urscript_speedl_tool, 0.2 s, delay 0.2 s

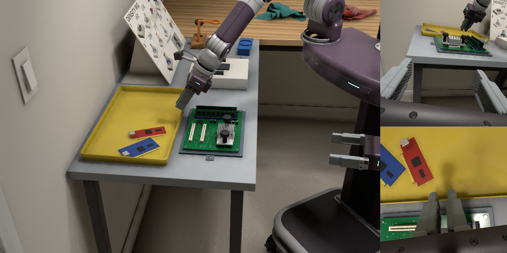R -52 734 1236, -53 85 -5, 6 10 99, 15. L 370 734 976, -95 7 31, 32 2 95, 94. Base. Camera 1609, -2 55 83, 100 3 0

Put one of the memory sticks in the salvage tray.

speedl(in_tool([-0.124, 0.061, -0.114, -0.11, 0.73, 0.06]), a=5) # right
rq_move(215) # right
speedl(in_tool([0.000, 0.001, -0.003, 0.00, 0.00, 0.00]), a=5) # left
rq_move(0) # left
set_base([0.000, 0.000, 0.00])
